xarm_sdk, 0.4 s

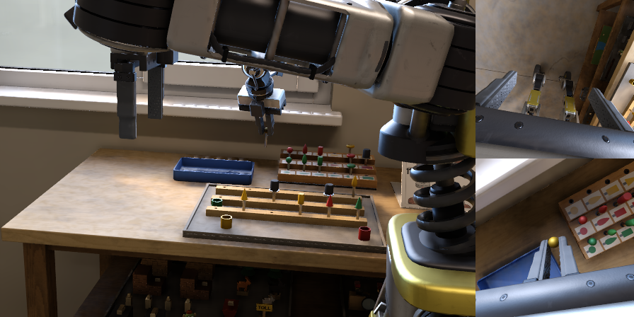R 313 -712 124, -10 -45 -89, -97 22 0, 14. L 399 64 314, 0 0 -100, 0 -100 0, 110. Base. Camera 148 847 502, 14 -95 -28, -99 -16 4
right.set_servo_cartesian([313.2, -711.6, 123.7, 179.9, -27.4, -102.9])
right.set_gripper_position(110)
left.set_servo_cartesian([398.6, 64.1, 313.9, 180.0, 0.0, 0.0])
left.set_gripper_position(850)
base.move(0.0, 0.0, 0.0)

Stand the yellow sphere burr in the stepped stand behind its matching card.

right.set_servo_cartesian([262.8, -763.7, 119.7, 180.3, -36.5, -102.0])
right.set_gripper_position(68)
base.move(0.2, 0.0, 0.0)
